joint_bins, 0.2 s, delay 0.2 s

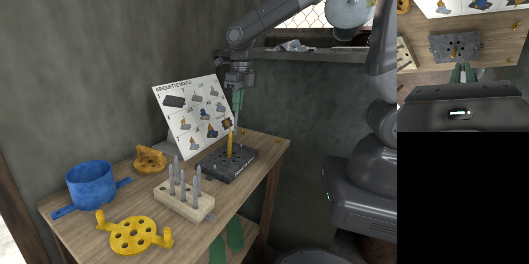R joints 1 24 96 0 60 14, 474 -70 209, 0 0 -100, -26 -97 0, 11. Torso joints 443. Camera 332 614 418, 36 -84 -41, -92 -39 0

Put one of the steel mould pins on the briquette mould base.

128 136 132 128 116 128 0 128
